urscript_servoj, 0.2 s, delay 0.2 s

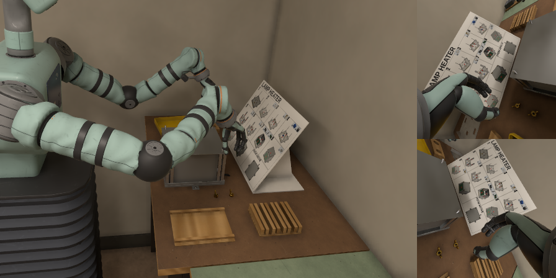R joints 71 33 -49 81 78 -89 52, 598 -65 179, -2 -8 -100, 89 46 -5, 32, tips 13 17 104, 20 61 105, 5 62 105. L joints 49 23 8 83 70 -119 19, 599 279 179, -2 9 -100, -89 46 6, 32, tips 13 -17 104, 20 -61 105, 6 -62 105. Torso joints 301. Base. Camera 298 -986 708, 21 86 -46, 98 -19 8
servoj([1.2388, 0.5751, -0.8560, 1.4119, 1.3663, -1.5531, 0.9139]) # right
rq_move(155) # right
set_thumb([0.013, 0.017, 0.104]) # right
set_index([0.020, 0.061, 0.105]) # right
set_middle([0.005, 0.062, 0.105]) # right
servoj([0.8587, 0.4053, 0.1447, 1.4439, 1.2250, -2.0804, 0.3332]) # left
rq_move(155) # left
set_thumb([0.013, -0.017, 0.104]) # left
set_index([0.020, -0.061, 0.105]) # left
set_middle([0.006, -0.062, 0.105]) # left
set_torso([0.301])
set_base([0.000, 0.000, 0.0000])

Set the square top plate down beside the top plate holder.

servoj([1.2616, 0.6277, -0.9095, 1.5616, 1.4949, -1.7053, 0.7965]) # right
rq_move(156) # right
servoj([0.7959, 0.4500, 0.0958, 1.6143, 1.4144, -2.3121, 0.2855]) # left
rq_move(154) # left
set_base([0.000, 0.000, 0.0003])
